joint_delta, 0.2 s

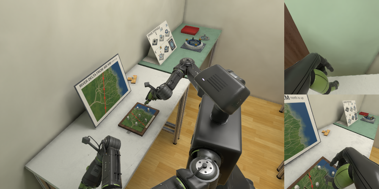R joints 90 58 -93 140 49 -114 163, 417 -272 147, 49 10 -86, 19 -98 -1, 16, tips 15 25 124, 15 68 126, 6 44 74, -10 40 66, -22 39 59. L joints 84 49 -89 112 46 -114 163, 511 308 121, 50 6 -87, 13 -99 1, 16, tips 15 -25 125, 15 -68 126, 6 -43 75, -10 -40 66, -21 -39 59. Torso joints 412. Base. Camera 120 633 983, 26 -73 -64, -94 -34 0

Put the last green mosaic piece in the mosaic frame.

R496516500513496501497499t500500500i500500500m500500500r500500499l500500500 L500500500499500500499499t500500500i500500500m500500500r500500500l500500500 B500500500
